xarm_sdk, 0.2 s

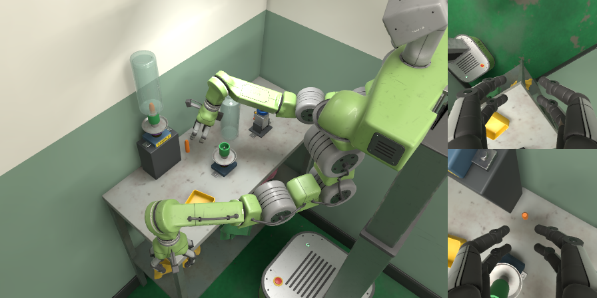R 609 151 121, 25 23 -94, 54 -84 -6, 41, tips 18 -28 146, 18 29 147, -18 28 146, -18 -28 147. L 298 571 131, 0 0 -100, 56 83 0, 53, tips 18 35 146, 18 -34 146, -18 -34 146, -18 34 146. Base. Camera -117 832 1178, 43 -49 -76, -75 -67 1
right.set_servo_cartesian([608.7, 151.3, 120.5, -176.3, -19.7, 31.6])
right.set_gripper_position(276)
right.move_thumb(18.4, -28.4, 146.4)
right.move_index(18.4, 28.6, 146.7)
right.move_middle(-18.4, 28.4, 146.5)
right.move_ring(-18.4, -28.2, 146.9)
left.set_servo_cartesian([297.5, 571.3, 130.9, -180.0, 0.0, 145.9])
left.set_gripper_position(357)
left.move_thumb(18.3, 34.6, 146.1)
left.move_index(18.4, -34.4, 146.2)
left.move_middle(-18.4, -34.1, 146.4)
left.move_ring(-18.4, 34.5, 146.4)
base.move(0.0, 0.0, 0.0)

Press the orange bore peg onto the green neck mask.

right.set_servo_cartesian([627.8, 155.8, 94.8, -179.3, -24.4, 40.6])
right.set_gripper_position(278)
right.move_thumb(18.5, -28.6, 146.7)
right.move_index(18.4, 28.5, 146.8)
right.move_middle(-18.4, 28.7, 146.7)
right.move_ring(-18.4, -28.5, 146.7)
left.set_servo_cartesian([297.6, 571.2, 130.8, -180.0, -0.1, 145.9])
left.set_gripper_position(362)
left.move_thumb(18.4, 35.0, 146.1)
left.move_index(18.4, -34.3, 146.2)
left.move_middle(-18.4, -34.5, 146.4)
left.move_ring(-18.4, 34.3, 146.4)
base.move(-0.1, -0.1, 0.0)
